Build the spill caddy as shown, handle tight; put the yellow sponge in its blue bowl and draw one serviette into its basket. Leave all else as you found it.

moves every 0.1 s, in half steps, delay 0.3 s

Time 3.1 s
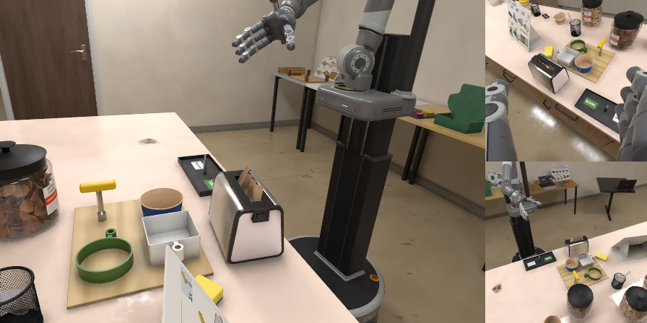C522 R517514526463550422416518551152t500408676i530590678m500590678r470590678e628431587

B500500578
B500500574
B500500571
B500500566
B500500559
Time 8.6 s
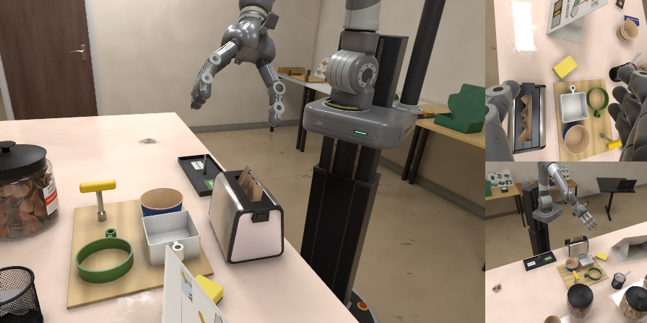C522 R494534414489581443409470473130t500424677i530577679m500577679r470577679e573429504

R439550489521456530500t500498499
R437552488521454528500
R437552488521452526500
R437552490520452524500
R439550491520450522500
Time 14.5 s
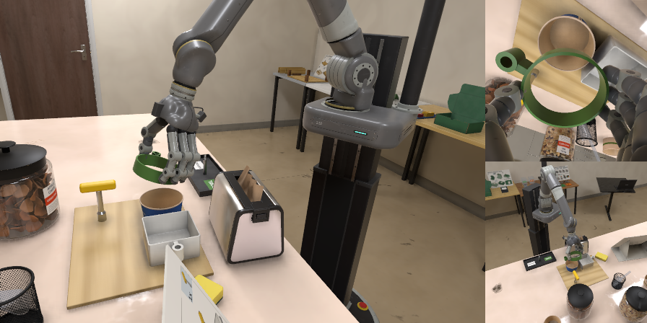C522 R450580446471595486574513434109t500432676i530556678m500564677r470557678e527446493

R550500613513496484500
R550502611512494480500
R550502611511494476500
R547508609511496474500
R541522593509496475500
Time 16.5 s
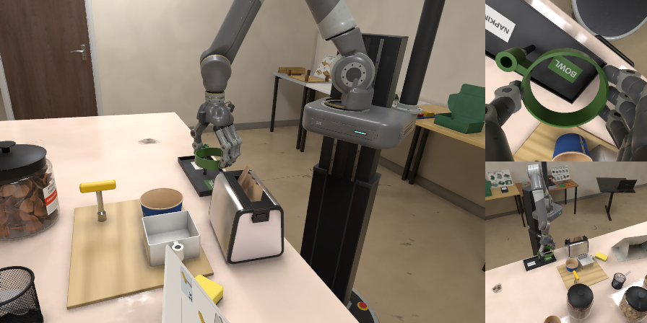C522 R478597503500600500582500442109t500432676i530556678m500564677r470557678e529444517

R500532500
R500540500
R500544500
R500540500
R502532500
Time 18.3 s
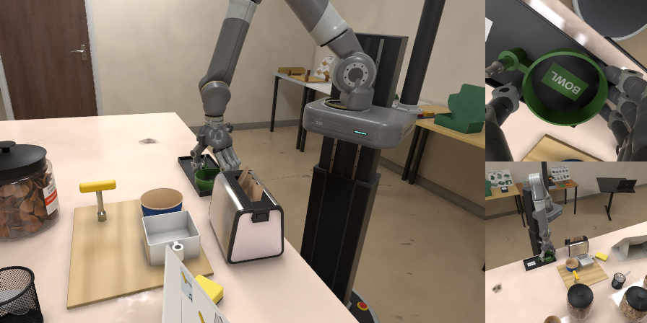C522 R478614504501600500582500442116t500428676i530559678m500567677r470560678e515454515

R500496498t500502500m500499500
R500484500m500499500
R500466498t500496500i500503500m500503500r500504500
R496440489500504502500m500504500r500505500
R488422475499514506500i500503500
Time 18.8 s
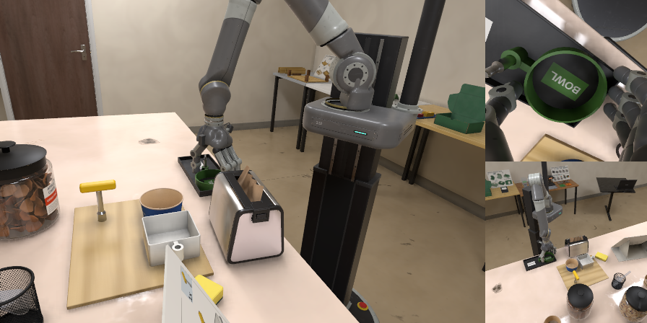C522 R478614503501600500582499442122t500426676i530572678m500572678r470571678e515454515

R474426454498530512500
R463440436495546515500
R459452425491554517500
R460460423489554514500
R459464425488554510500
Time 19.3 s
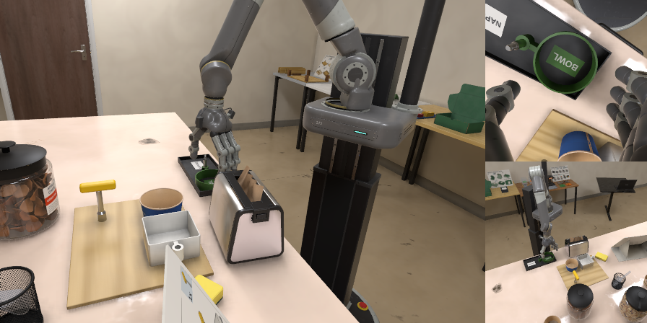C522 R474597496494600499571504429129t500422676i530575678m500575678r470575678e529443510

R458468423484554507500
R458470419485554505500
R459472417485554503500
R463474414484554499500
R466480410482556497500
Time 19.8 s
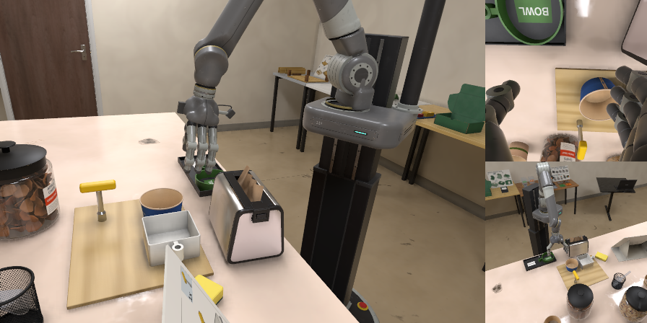C522 R463587477482598495530501405129t500422676i530575678m500575678r470575678e533441501

R470484411485554495500
R475490406487554493500
R484494403487554492500
R492498403488554490500
R504500405492554486500
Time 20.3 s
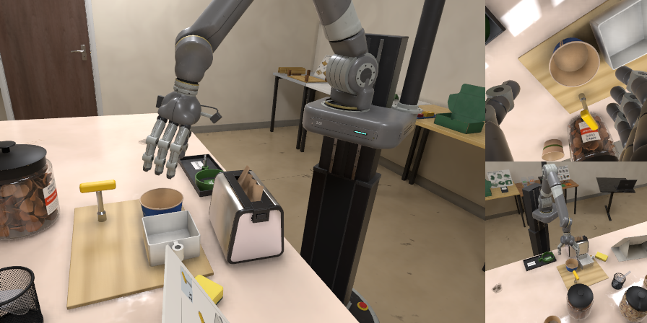C522 R453581453480598491477487404129t500422676i530575678m500575678r470575678e532444488

R513500407495554485500
R527500411499554484500
R540502418504552480500
R545516425507544483500
R542534437509532485500
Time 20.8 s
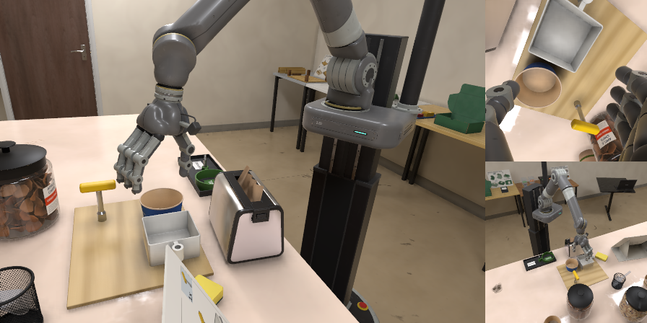C522 R452580427487599492430485430129t500422676i530575678m500575678r470575678e530452471

R528546458506518491500
R512546482501508496500
R503534496
R500520502
R500508500
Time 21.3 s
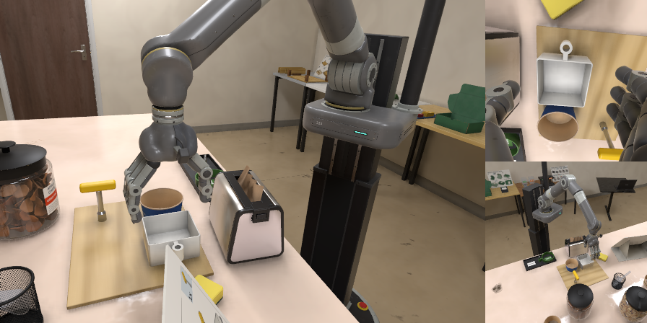C522 R462586408500600501408500460129t500422676i530575678m500575678r470576678e530463455

hold
hold
hold
hold
R497516514502502502500
R493532527
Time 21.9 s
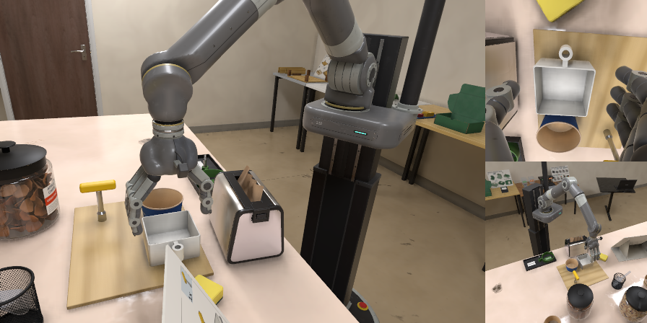C522 R462592408501600500408500461129t500422676i530575678m500575678r470576678e529465453

R493544525500502500500
R495548517t500507500i500496500m500496500r500496500
R498552510t500515500i500488500m500488500r500488500
R500550502t500513500i500488500m500488500r500488500
R500542500i500488500m500488500r500488500
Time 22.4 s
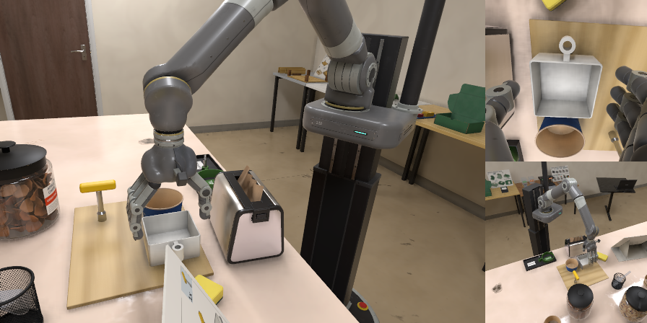C522 R461599412500600500407500462129t500423676i530575678m500575678r470575678e527467453

R500532500t500498501i500499500m500499500r500499500
R500522500t500508502i500496501m500496501r500497501
Rt500519502i500492501m500492501r500493501
Rt500522501i500490501m500490501r500491501
Rt500525500i500486500m500486500r500487500
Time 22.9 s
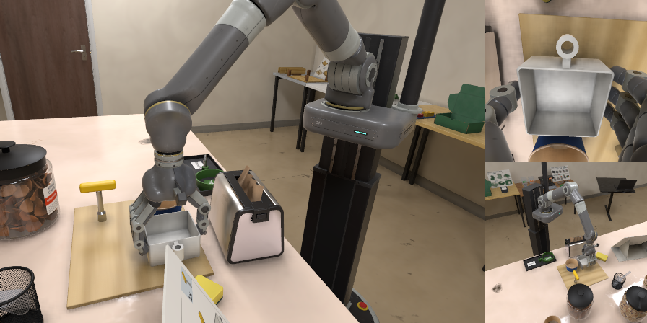C522 R461610413500600500407500462113t500429676i530566678m500565678r470566678e523473451

Rr500486500
hold
Rt500523500
hold
R500498500
R500482500
R500460500500500502500
R502430502497500506500e534452515
R503404505492500511500
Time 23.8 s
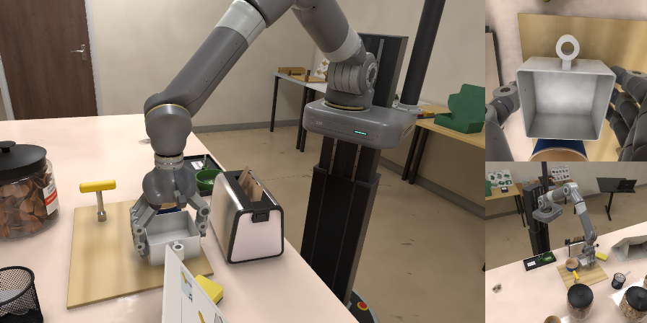C522 R461610413500600500407500462110t500431676i530564678m500564678r470564678e522474451

R504386511485500517500
R501386527481500523500
R500410565486500522500
R499442604490500519500
R497468626495500515500
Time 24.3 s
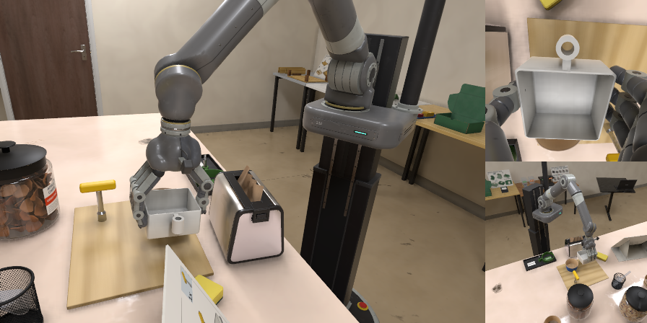C522 R461590414491599494408489463110t500431676i530564678m500564678r470564678e532458458

R496482631500500512500
R496492631505500507500
R496498631507502503500
R494500631510502502500
R494500631510502500500
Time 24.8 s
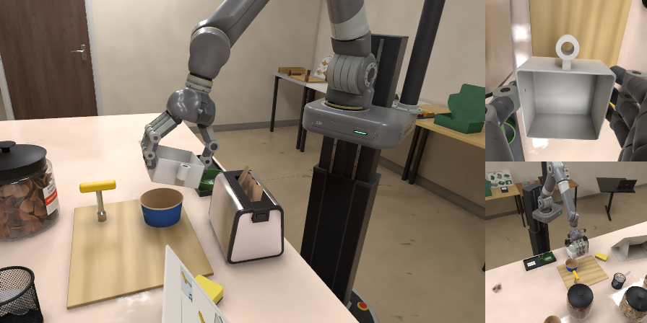C522 R461574441474595485412470464110t500431676i530564678m500564678r470564678e544440481

R494498631511502498500
R494498631511500494500
R494500631512500488500
R492500631511502484500
R492500631510502479500
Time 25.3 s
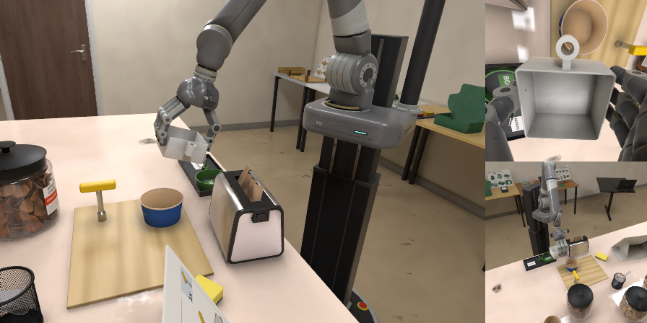C522 R460574477472596492412471463110t500431676i530564678m500564678r470564678e546436494

R492504631507500473500
R492514621505500474500
R491528604502500478500
R495540570
R500548535501500496500
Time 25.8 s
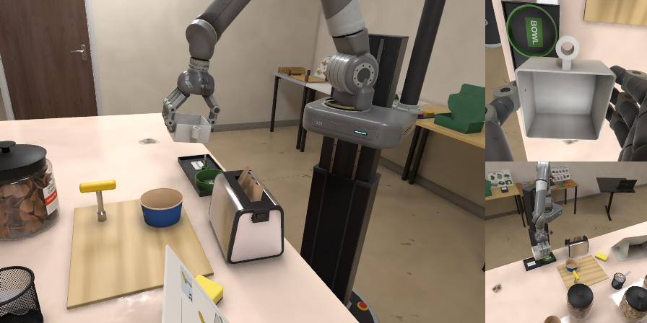C522 R459574514489599500409490461110t500431676i530564678m500564678r470564678e538439502

R502538511
R500522500
R500508500502500500500
R500502500
hold
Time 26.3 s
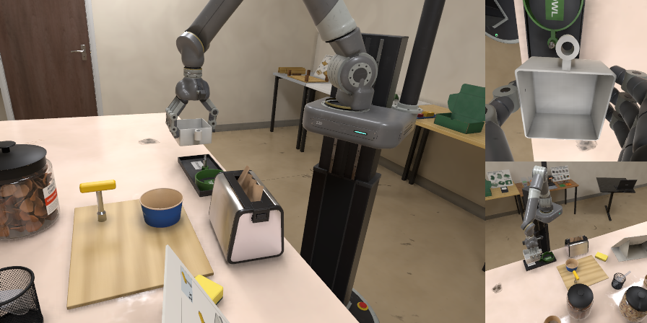C522 R458585531500600500408500461110t500431676i530564678m500564678r470564678e525446508

hold
R510516510
R521536520
R526546523
R522544522
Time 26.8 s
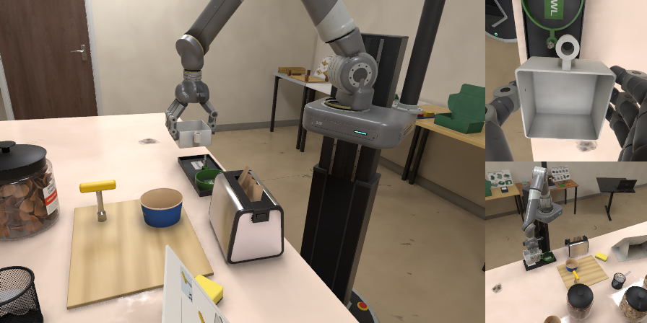C522 R458586531499600501408500461110t500431676i530564678m500564678r470564678e524446507

R515538515
R507532505500500500500
R502530500
R500532500
R500534500
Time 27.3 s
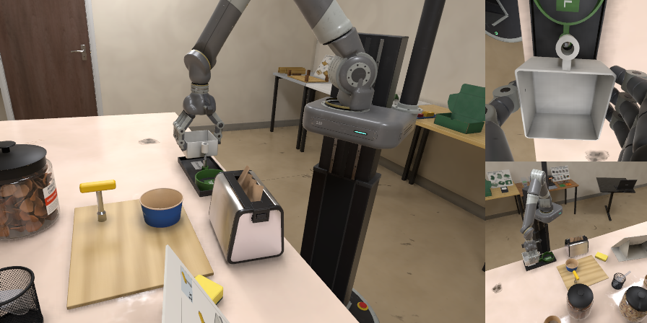C522 R463598536500600501408500461110t500431676i530564678m500564678r470564678e519450511

R502536500
R500536500
R500536498500500500500
R500520498
R502506498
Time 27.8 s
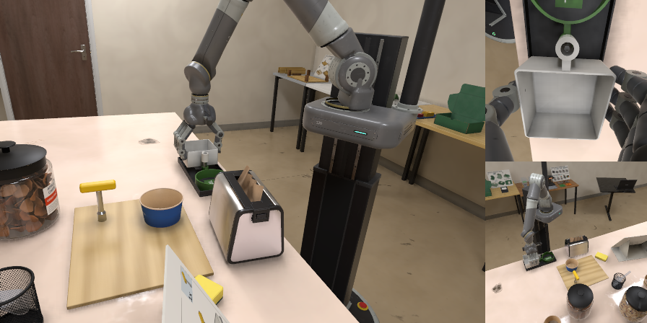C522 R464607536500600501408500461110t500430676i530564678m500564678r470564678e514455513

hold
hold
Rt500518501i500490501m500490501r500491501
R500498498t500506500i500497500m500497500r500497500
Rt500499500i500501500m500501500r500501500
Rt500498500i500502500m500502500r500502500
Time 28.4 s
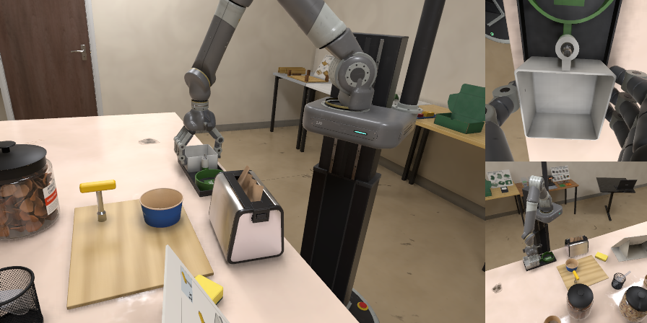C522 R464611536500600501408500461110t500430676i530564678m500564678r470564678e511458514

Rt500497500i500503500m500503500r500503500
Rt500497500i500504500m500504500r500504500
Rt500492500i500510500m500510500r500509500
Rt500495500i500508500m500508500r500508500
hold
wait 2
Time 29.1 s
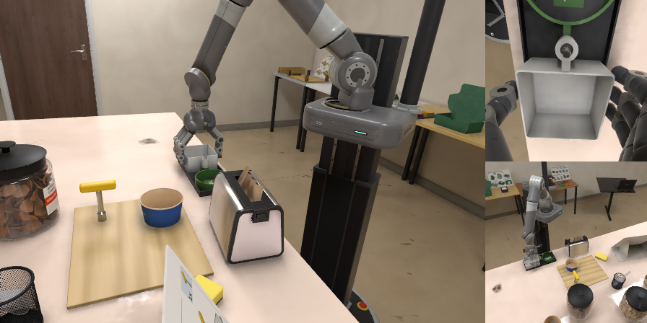C522 R464611536500600501408500461122t500425676i530570678m500570678r470570678e511458514

R500484500
R500462500t500507500i500495500m500495500r500496500
R499436494500498502500t500514500i500487500m500487500r500488500
R493418482501494504500i500487500m500487500r500488500
R476422453502478513500i500487500m500487500r500488500
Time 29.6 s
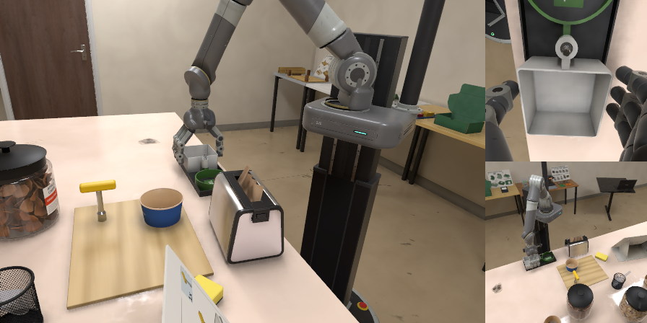C522 R463609536500600501408500461130t500422675i530575678m500575678r470575678e512457513

R462438422504462521500t500505500i500487500m500487500r500488500
R451456403506454523500t500504500i500487500m500487500r500488500
R449470395506450522500t500507500i500487500m500488500r500488500
R445476392506446520500t500509500i500488500m500488500r500488500
R441476391505444515500t500511500i500488500m500488500r500488500
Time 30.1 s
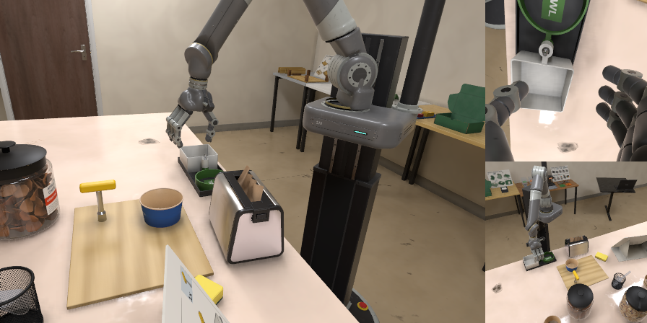C522 R457590523487599502419490443096t500435676i530555678m500555678r470557678e525445508

R441474391506446509500t500511500i500488500m500488500r500488500
R441474389507446505500t500511500i500488500m500488500r500488500
R441476389507446503500t500512500i500495500m500495500r500489500
R441476391508446500500t500512500i500495500m500495500r500495500
R440474389509446496500t500512500m500497500r500496500e464534465
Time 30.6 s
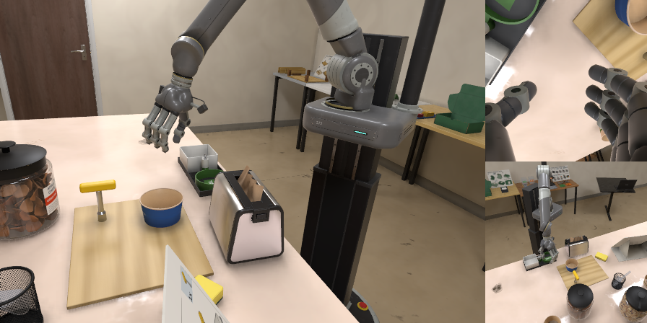C522 R441583494474597498459487410066t500448676i530537678m500537678r470539678e527445501

R441476393510448492500t500512500
R447480403511452486500t500502500m500498500r500497500
R451482413512458482500t500508498i500494499m500494499r500494499
R455492424510464481500t500501500i500500501m500499500r500499500
R460504429507472483500t500509498i500497499m500497499r500497499
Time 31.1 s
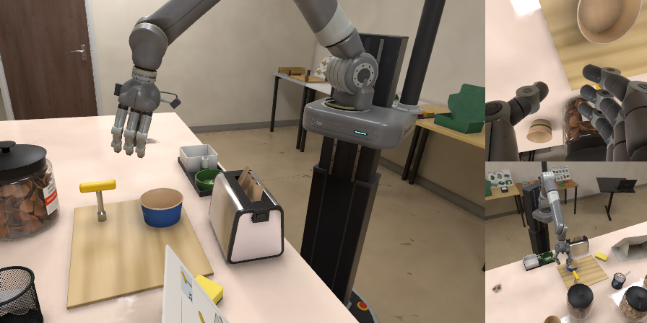C522 R424576464481598495509496400042t500464676i530530678m500530678r470530678e518453493

R465514436507480485500t500501501i500502501m500502501r500503501
R476528457504488491500
R488542477501496496500
R495536495i500501500m500501500r500501500
R500522500
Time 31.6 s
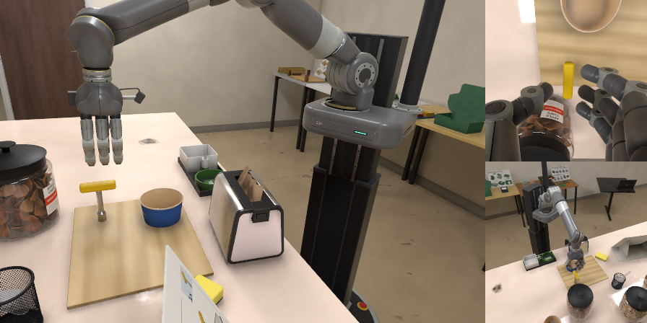C522 R414576445499600500536501407035t500469675i530528678m500528678r470528678e502474482

hold
R500502500500500500500
hold
hold
R498518502
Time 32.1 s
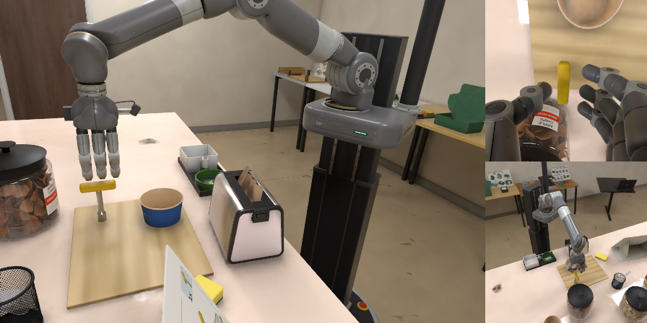C522 R413583443500600500537500407038t500468676i530529678m500529678r470529678e499482479

R495534503500498500500t500504500i500495500m500496500r500495500
R495544503t500505500m500495500
R496544501t500505500i500495500m500495500r500495500
R500538500t500505500i500495500m500495500r500494500
R500528500t500505500i500495500m500495500r500495500
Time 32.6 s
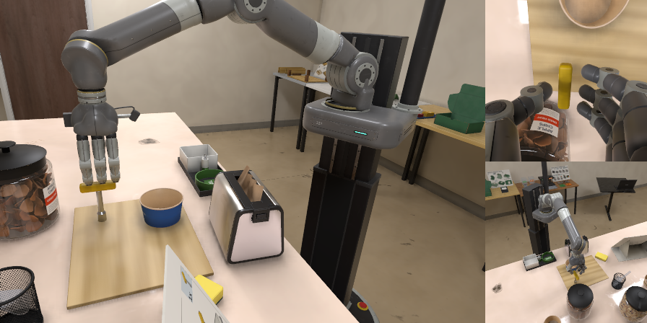C522 R412588444500600500538500407035t500469676i530527678m500527678r470527678e498484479

R500516500t500505500i500495500m500495500r500494500
Rt500505500i500494500m500495500r500494500
Rt500502500i500494500m500495500r500494500
Ri500499500m500499500r500499500
Rt500509497i500496498m500497499r500496498
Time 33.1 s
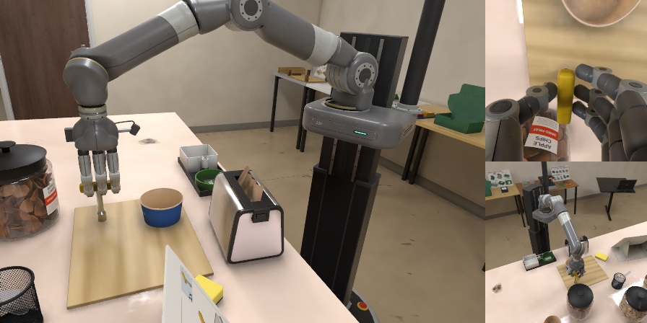C522 R412596444500600500538500407020t500476676i530520678m500520678r470519678e495489479

Rt500518493i500493496m500493497r500492496
Rt500523490i500489495m500490495r500489495
Rt500521491m500490496
Rt500521491i500489496m500489496r500488496
hold
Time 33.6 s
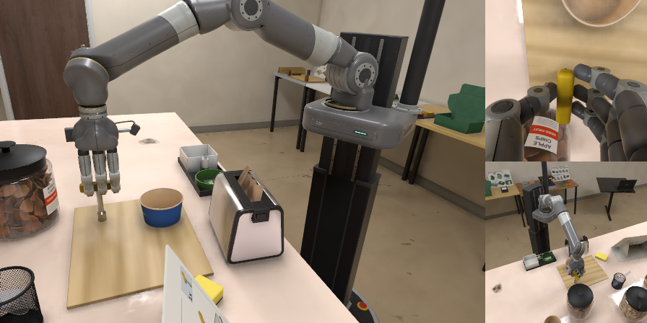C522 R412596444500600500538500407017t500478676i530518678m500518678r470518678e496488479

hold
R500496502
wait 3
R500482500
R502462502
R508436510497504504500
R518424522497508507500
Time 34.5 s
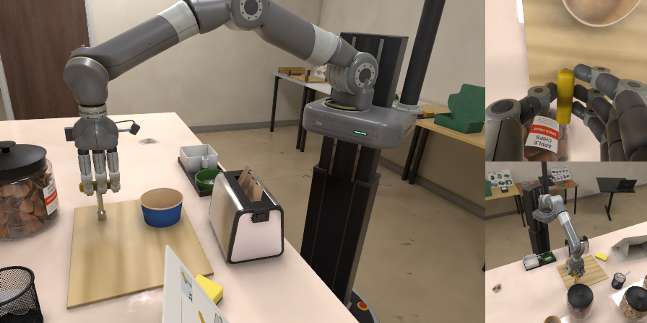C522 R412596444500600500538500407016t500478675i530518678m500518678r470518678e496488479

R532434537495514513500
R542458549493518517500
R547470556493520517500
R554474569491526515500
R569474586492532513500
